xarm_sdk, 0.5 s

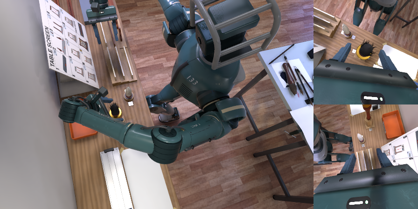R 380 -231 274, -1 62 -79, 100 0 -2, 61. L 425 62 215, -60 -13 -79, -21 98 0, 83. Base. Camera 423 352 986, -20 -32 -92, -95 30 10
right.set_servo_cartesian([380.2, -231.4, 274.0, -178.9, -38.0, 89.1])
right.set_gripper_position(475)
left.set_servo_cartesian([424.9, 61.9, 214.8, -179.8, -37.8, -167.8])
left.set_gripper_position(639)
base.move(0.0, 0.0, 0.0)

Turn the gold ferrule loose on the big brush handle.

right.set_servo_cartesian([380.3, -231.3, 274.0, -178.9, -37.9, 89.1])
left.set_servo_cartesian([425.0, 61.8, 183.0, -179.9, -37.8, -168.0])
left.set_gripper_position(543)
